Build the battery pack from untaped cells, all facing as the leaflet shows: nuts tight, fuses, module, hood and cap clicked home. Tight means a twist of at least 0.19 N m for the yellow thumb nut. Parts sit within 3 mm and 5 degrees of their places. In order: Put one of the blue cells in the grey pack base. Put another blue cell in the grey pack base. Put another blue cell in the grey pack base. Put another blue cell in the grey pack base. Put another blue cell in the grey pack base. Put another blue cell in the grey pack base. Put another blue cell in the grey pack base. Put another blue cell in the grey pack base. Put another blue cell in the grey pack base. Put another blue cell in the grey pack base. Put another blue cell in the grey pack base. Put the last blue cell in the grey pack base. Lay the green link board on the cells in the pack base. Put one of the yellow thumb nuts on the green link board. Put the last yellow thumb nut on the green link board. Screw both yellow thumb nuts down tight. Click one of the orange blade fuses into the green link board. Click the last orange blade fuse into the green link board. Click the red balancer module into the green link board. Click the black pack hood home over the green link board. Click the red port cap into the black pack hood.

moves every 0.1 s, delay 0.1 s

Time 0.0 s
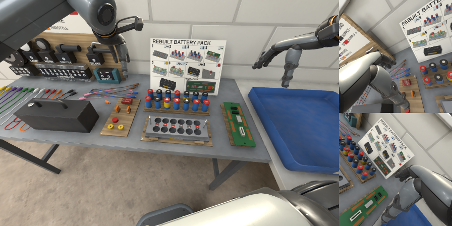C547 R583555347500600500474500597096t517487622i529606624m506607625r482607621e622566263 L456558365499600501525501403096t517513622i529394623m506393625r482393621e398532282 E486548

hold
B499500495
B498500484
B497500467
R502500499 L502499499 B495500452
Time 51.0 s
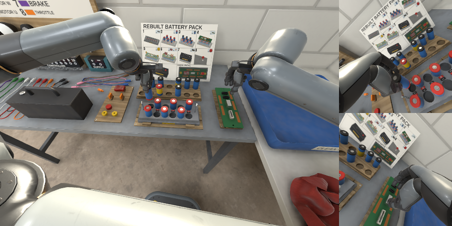C551 R561583351500600500506500600037t517520623i526573625m506574625r487540567e621556262 L475584353500600500494500400024t517473623i526431624m506432624r487458557e390537295 E509552

hold
L500502500
L499511500
L499521499
L500526499
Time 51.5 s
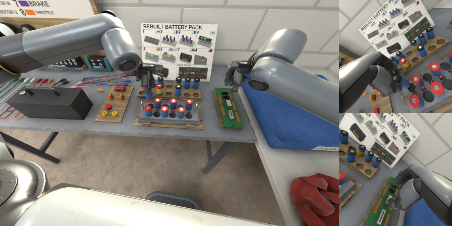C551 R561583351500600500506500600037t517520623i526573625m506574625r487540567e621556262 L475588353500600500494500400024t517473623i526431624m506432624r487458557e390539295 E509552

L500525499
L500520500
L500516500
L500516499
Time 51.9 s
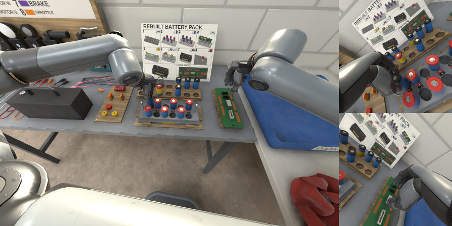C551 R561583351500600500506500600037t517520623i526573625m506574625r487540567e621556262 L475598353500600500494500400024t517473623i526431624m506432624r487458557e390542296 E509552

L500516499
L500510500
L500503500
hold
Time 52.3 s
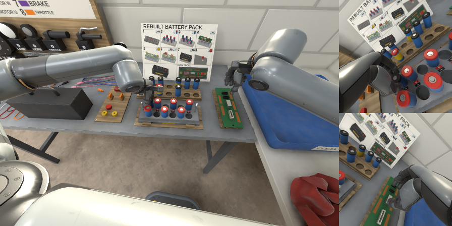C551 R561583351500600500506500600037t517520623i526573625m506574625r487540567e621556262 L475603353500600500494500400024t517473623i526431624m506432624r487458557e390544296 E509552

hold
L500500500t501490498i500506499m500505499r500499500
Lt500497500i500502500m500502500
Lt500501500i500499500m500499500r500501500
Lt500501500r500501500
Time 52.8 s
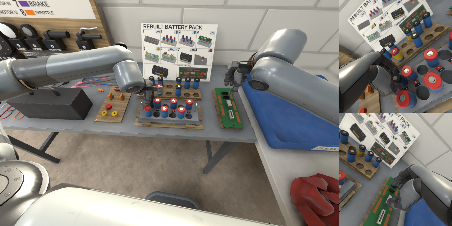C551 R561583351500600500506500600037t517520623i526573625m506574625r487540567e621556262 L475603353500600500494500400026t516474623i526431625m506432625r486457557e390544296 E509552

L500500500t500501500i500498500m500498500
Lt500502500i500497500m500497500
Lt500503500i500496500m500496500
Lt500504500i500498500m500498500
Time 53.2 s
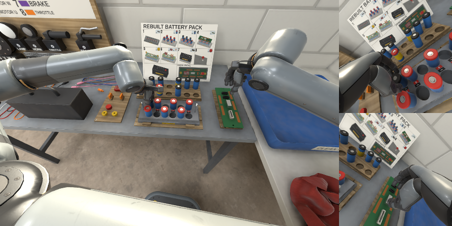C551 R561583351500600500506500600037t517520623i526573625m506574625r487540567e621556262 L475603353500600500494500400030t516475623i526429625m506429624r487458557e390544296 E509552

hold
Li500501500
L500498499t500503500
L500486500
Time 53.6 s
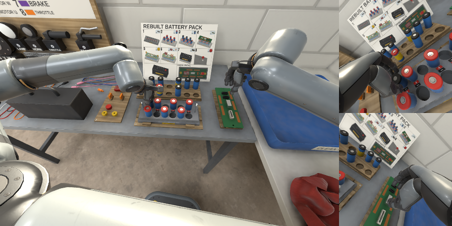C551 R561583351500600500506500600037t517520623i526573625m506574625r487540567e621556262 L475603353500600500494500400033t516477623i526427625m506427624r487458557e390544296 E509552

L499474504
L499475520
L499484537m500499500r500501505
L498492547i500499500r500502506
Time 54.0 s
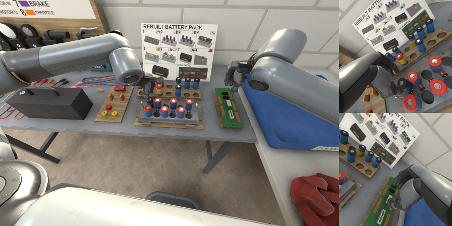C551 R561583351500600500506500600037t517520623i526573625m506574625r487540567e621556262 L475594359500600500494500400036t516480623i526427625m506427624r487458557e392542299 E509552

L498498551r500502506
L498500551r500500505
L498501550
L498502547r500499502
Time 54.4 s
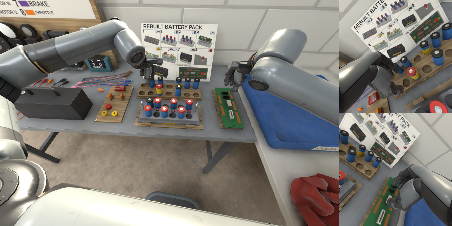C551 R561583351500600500506500600037t517520623i526573625m506574625r487540567e621556262 L474593381500600499494499400037t516480623i526426625m506426624r487460565e400546306 E509552

L498505542r500500501
L499512528r500500501
L500519513
L500523503
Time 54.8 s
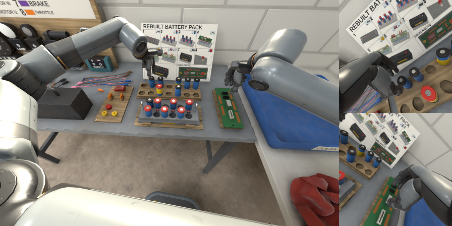C551 R561583351500600500506500600037t517520623i526573625m506574625r487540567e621556261 L473597396500600499494499400037t516480623i526426625m506426625r487460566e406549311 E509552

L499522500
L500512500
L500504500
hold
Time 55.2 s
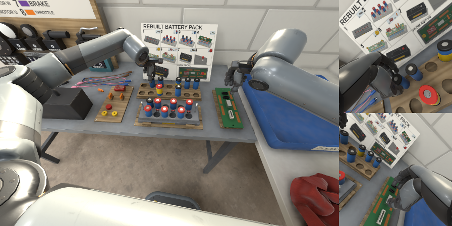C551 R561583351500600500506500600037t517520623i526573625m506574625r487540567e621556262 L473604396500600500494500400037t516480623i526426625m506426625r487460567e406551311 E509552

hold
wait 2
Lt500495500i499506500m500505500
Lt500490500i499511500m500511500
Lt501496500i500502500m500502500
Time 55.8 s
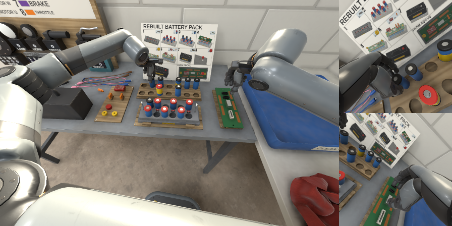C551 R561583351500600500506500600037t517520623i526573625m506574625r487540567e621556262 L473604396500600500494500400031t516477623i526430625m506429625r487460567e406551311 E509552

Lt501492499i500502499m500502499r500500497
Lt502486496i500505498m500503497
Li499507498m500505498r500500497
L500493500t501486497i499509498m500507498r500500497
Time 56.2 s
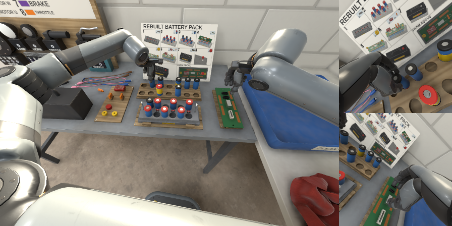C551 R561583351500600500506500600037t517520623i526573625m506574625r487540567e621556262 L473604396500600500494500400025t517473623i526431625m506432624r487460564e406552311 E509552

L500482500t501487497r500500497
L501468500r500500497
L500456499r500500497
L501455492
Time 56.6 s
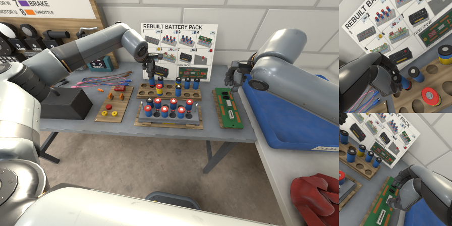C551 R561583351500600500506500600037t517520623i526573625m506574625r487540567e621556261 L473594396500600500494500400024t517473623i525432625m506433624r487460560e406547310 E509552

L504464479r500499498
L507477466
L508489456
L509498450r500499499
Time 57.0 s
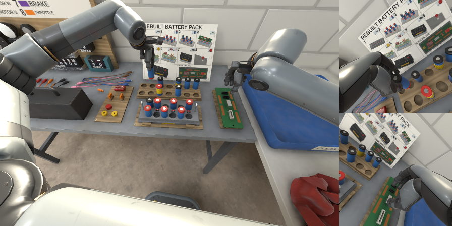C551 R561583351500600500506500600037t517520623i526573625m506574625r487540567e621556261 L475581388500600500494500400024t517473623i525432625m506433624r487459558e403542308 E509552

L509500449
L509500449
L509500448
L510500448
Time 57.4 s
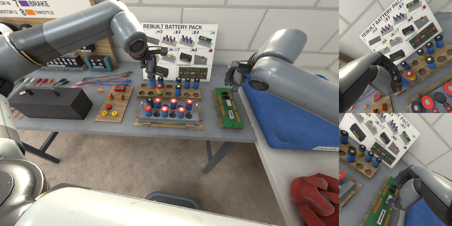C551 R561583351500600500506500600037t517520623i526573625m506574625r487540567e621556262 L479581366500600501494501400024t517473623i525432625m506433624r487458557e396539302 E509552

L510500449
L508503457
L506508469e499495498
L503509483e501499500
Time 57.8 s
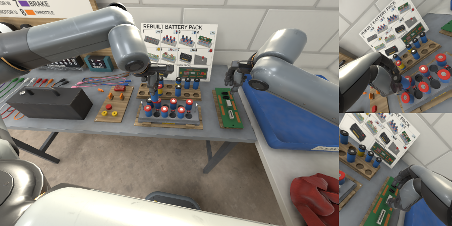C551 R561583351500600500506500600037t517520623i526573625m506574625r487540567e621556262 L483582343500600501494501400024t517473623i525432625m506433624r487458557e394536299 E509552

L501505493e500501500
L500501498499500500500
hold
hold
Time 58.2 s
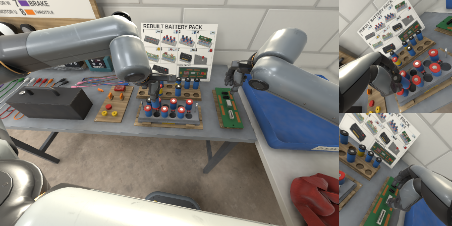C551 R561583351500600500506500600037t517520623i526573625m506574625r487540567e621556262 L484583340500600500494500400024t517473623i525432625m506433624r487458557e394536299 E509552

L500511500
L500523499
L500527499
L500525500
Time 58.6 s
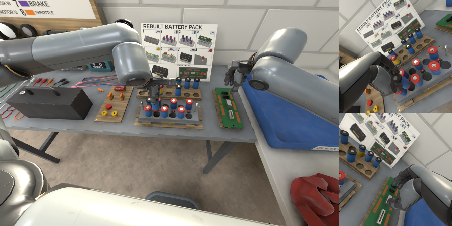C551 R561583351500600500506500600037t517520623i526573625m506574625r487540567e621556262 L484588340500600500494500400024t517473623i525432625m506433624r487458557e394538299 E509552

L500520499
L500516499t500486496r500499499
L500516500
L500517500
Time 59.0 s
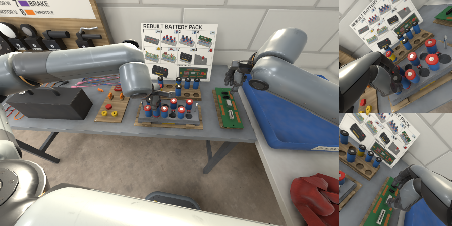C551 R561583351500600500506500600037t517520623i526573625m506574625r487540567e621556262 L484599340500600500494500400024t516473623i525432625m506433624r486457557e394543300 E509552

L500510500
hold
hold
L501501500
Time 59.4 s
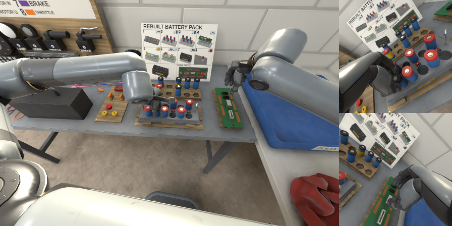C551 R561583351500600500506500600037t517520623i526573625m506574625r487540567e621556262 L484603340500600500494500400024t515473623i525432624m506433624r486457556e394544301 E509552

Lt501489498i500506499m500504499
Lt500496500i500502500m500501500
Lt500501500i500499500m500499500
Li500499500m500499500
Lt500501500i500498500m500498500
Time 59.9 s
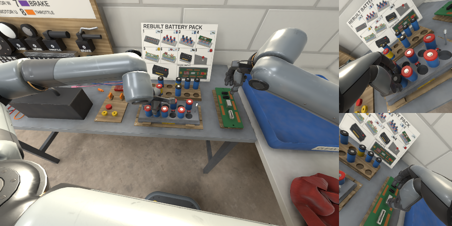C551 R561583351500600500506500600037t517520623i526573625m506574625r487540567e621556262 L484603340500600500494500400027t515475624i525431625m506433624r486457556e394544301 E509552

Lt500502500i500497500m500497500
Lt500504500i500496500m500495500
Li500498500m500495500
Lt500501500m500494500
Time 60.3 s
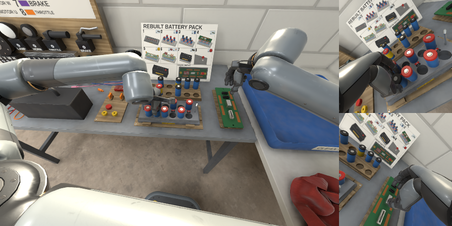C551 R561583351500600500506500600037t517520623i526573625m506574625r487540567e621556262 L484603340500600500494500400033t515478624i526427625m506431624r486457556e394544301 E509552

L500500501
L500498501m500494501
L500485502
L500474506m500495501
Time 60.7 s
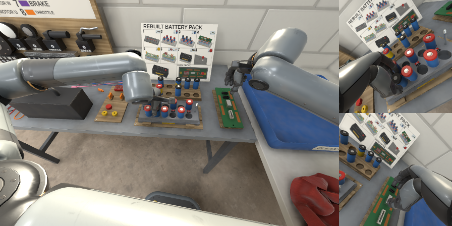C551 R561583351500600500506500600037t517520623i526573625m506574625r487540567e621556262 L484602340500600500494500400035t515479624i526427625m506427624r486457556e394543300 E509552

L501476522t501501500m500500501r500501503
L501486539i500499500m500502500r500502506
L502494548t501501500r500503507
L502499551r500501506
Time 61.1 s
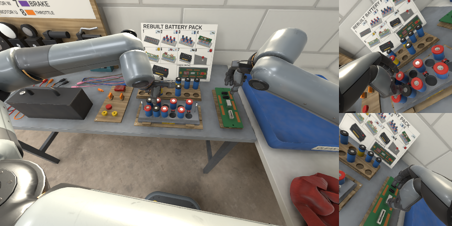C551 R561583351500600500506500600037t517520623i526573625m506574625r487540567e621556262 L484593349500600500494500400037t516479624i526427625m506425625r487458559e395542302 E509552

L502500552r500501504
L502500551r500500503
L502500550
L502501550
